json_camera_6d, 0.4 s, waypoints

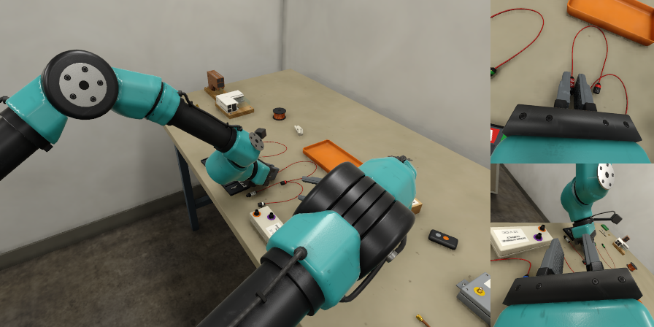R 144 61 763, -94 -18 30, 22 -97 11, 34. L 76 25 941, 66 12 74, 64 43 -64, 11. Camera 600, -4 -81 -59
{"right": {"position": [0.144, 0.061, 0.763], "rotation": [-0.272, -0.171, -0.947, 0.221, -0.969, 0.111], "gripper": 0.034}, "left": {"position": [0.076, 0.025, 0.941], "rotation": [0.397, -0.893, -0.212, 0.637, 0.434, -0.637], "gripper": 0.011}}

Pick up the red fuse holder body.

{"right": {"position": [0.144, 0.061, 0.763], "rotation": [-0.272, -0.171, -0.947, 0.221, -0.969, 0.112], "gripper": 0.034}, "left": {"position": [0.075, 0.021, 0.939], "rotation": [0.399, -0.892, -0.211, 0.638, 0.435, -0.635], "gripper": 0.000}}
